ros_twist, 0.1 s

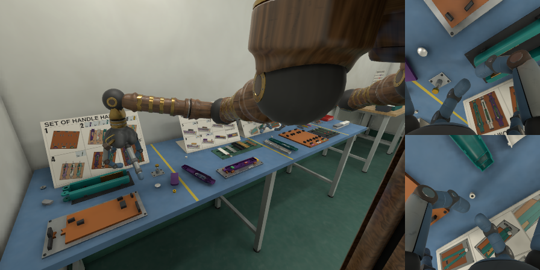R 808 -496 861, 0 0 -100, 97 24 0, 19, tips 0 -19 163, 146 0 157, 0 19 163, -146 0 157. L 621 518 909, 0 0 -100, -34 94 0, 18, tips 0 19 163, 146 0 157, 0 -19 163, -142 0 161. Base. Camera -125 494 1339, 84 -38 -39, -40 -91 2

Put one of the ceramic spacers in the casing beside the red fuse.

right_twist: {linear: {x: 0.000, y: -0.003, z: -0.137}, angular: {x: 0.00, y: 0.00, z: 0.00}}
right_gripper: {position: 0.019}
right_thumb: {thumb_x: 0.000, thumb_y: 0.000, thumb_z: 0.000}
right_index: {index_x: 0.000, index_y: 0.000, index_z: 0.000}
right_middle: {middle_x: 0.000, middle_y: 0.000, middle_z: 0.000}
right_ring: {ring_x: 0.000, ring_y: 0.000, ring_z: 0.000}
left_twist: {linear: {x: 0.000, y: 0.000, z: 0.000}, angular: {x: 0.00, y: 0.00, z: 0.00}}
left_gripper: {position: 0.018}
left_thumb: {thumb_x: 0.000, thumb_y: 0.000, thumb_z: 0.000}
left_index: {index_x: 0.000, index_y: 0.000, index_z: 0.000}
left_middle: {middle_x: 0.000, middle_y: 0.000, middle_z: 0.000}
left_ring: {ring_x: 0.000, ring_y: 0.000, ring_z: 0.000}
cmd_vel: {linear: {x: 0.000, y: 0.000}, angular: {z: 0.00}}
